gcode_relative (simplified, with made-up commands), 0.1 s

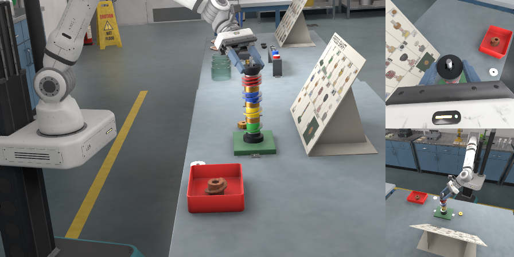R 699 2 1018, 55 -53 -64, -69 -72 0, 55. Camera 1006 -1502 1383, -29 90 -33, 96 29 -7

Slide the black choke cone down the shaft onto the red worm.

G91 G1 X0.1 Y0.0 Z-0.5 A0.0 B0.0 C0.0 S69.5
